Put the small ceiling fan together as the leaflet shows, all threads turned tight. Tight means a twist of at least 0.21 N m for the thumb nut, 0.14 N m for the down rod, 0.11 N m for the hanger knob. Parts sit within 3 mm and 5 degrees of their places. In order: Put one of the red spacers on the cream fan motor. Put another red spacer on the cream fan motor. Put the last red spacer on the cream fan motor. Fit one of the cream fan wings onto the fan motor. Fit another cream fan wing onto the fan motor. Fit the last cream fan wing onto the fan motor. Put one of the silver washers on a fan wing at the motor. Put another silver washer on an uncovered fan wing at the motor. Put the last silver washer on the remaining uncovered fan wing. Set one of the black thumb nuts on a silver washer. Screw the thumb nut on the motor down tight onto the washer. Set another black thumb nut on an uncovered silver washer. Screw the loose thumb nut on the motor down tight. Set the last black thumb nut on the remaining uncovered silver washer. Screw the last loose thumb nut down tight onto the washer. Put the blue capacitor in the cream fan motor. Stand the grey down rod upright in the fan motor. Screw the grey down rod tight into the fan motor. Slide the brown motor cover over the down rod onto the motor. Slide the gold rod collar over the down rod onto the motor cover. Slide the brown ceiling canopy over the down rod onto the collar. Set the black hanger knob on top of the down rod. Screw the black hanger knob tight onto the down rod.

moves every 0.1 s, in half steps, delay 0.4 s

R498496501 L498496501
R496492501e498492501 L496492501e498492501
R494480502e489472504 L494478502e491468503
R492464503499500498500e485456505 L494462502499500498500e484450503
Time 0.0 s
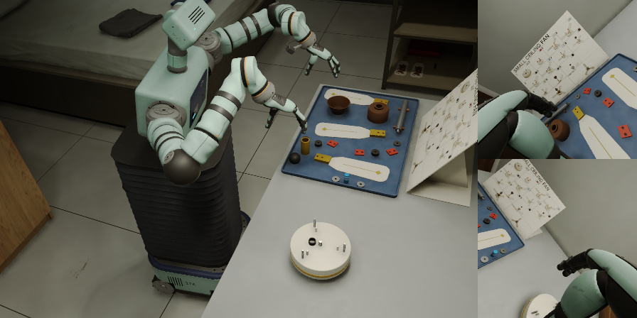C543 R512700494500600500597500477080t513490603i518589604m503590605e445689449 L548719586500600500403500523080t513510603i518411604m503410605e514697662

R492450503e484444508 L494452502e482440502
R495446504e488442508 L494446502e481438500
R497448503e492448509 L497448503e485444499
R500460500e494456506 L501460502e489454498
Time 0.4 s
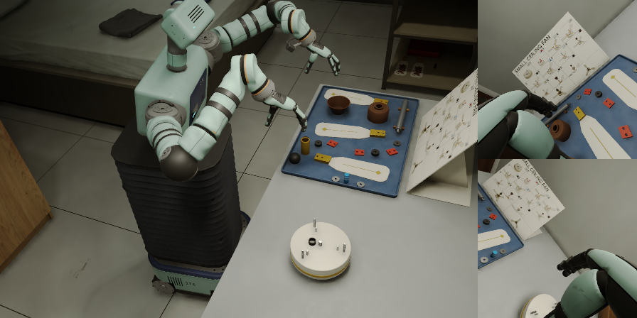C543 R511696494500600500597500477080t513490603i518589604m503590605e442684449 L548714586500600500403500523080t513510603i518411604m503410605e512690663

R502464499e493458504 L500464500e489458498
R501456502e492452507 L500456500e489452498
R497462503e494460506 L498464501e491458499
R496468501e497468503 L496468501e493468498
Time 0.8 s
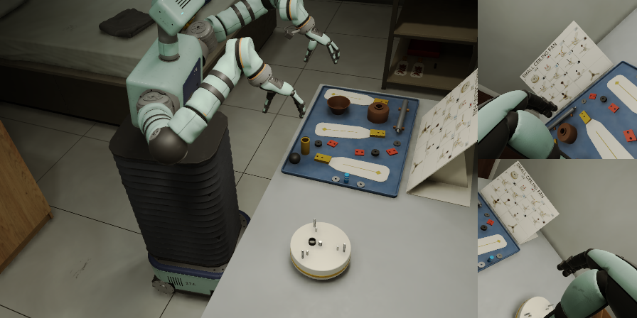C543 R511686494500600500597500477080t513490603i518589604m503590605e439671451 L547704586501600500403501523080t513510603i518411604m503410605e508677663

R500464500e495462504 L499462503e492462496
R500460500e496456506 L501460502e490456497
R498458501e496456506 L498460501e492456496
R499460503e498456505 L498462501e492456496
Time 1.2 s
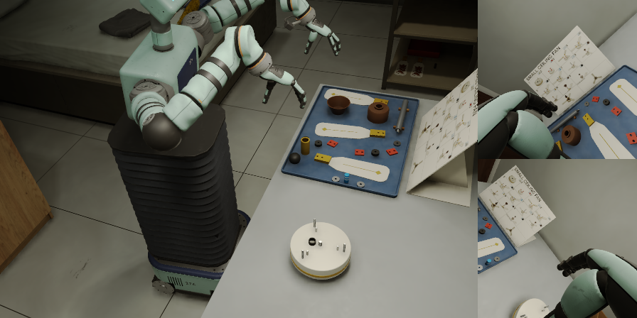C543 R511678494500600500597500477080t513490603i518589604m503590605e437662452 L547696586500600500403500523080t513510603i518411604m503410605e506667663

R501470502e497458503 L500470500e494460496
R502482499e497470503 L500482500e497472497
R500494500500500500500
L501500502
